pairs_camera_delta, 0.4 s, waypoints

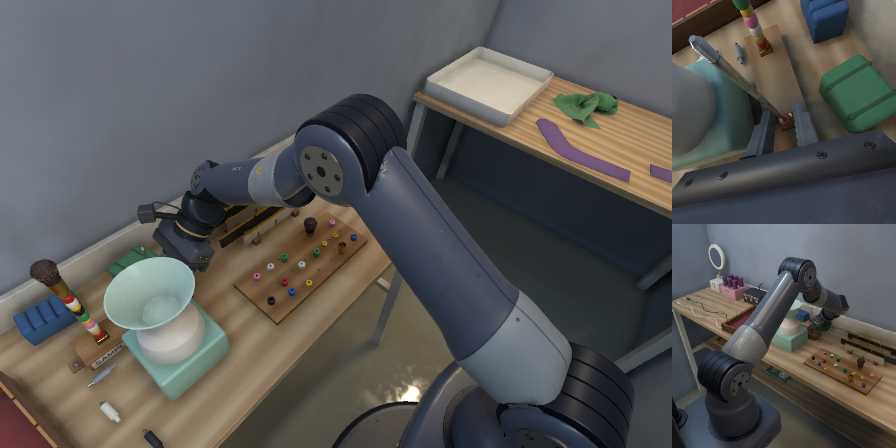R -327 116 687, -53 83 19, -72 -55 43, 25. Base. Camera 659, 8 -67 -73

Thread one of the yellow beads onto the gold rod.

position x=+8 y=-10 z=-1 | base forward=+0 left=+0 turn_left=+0.0
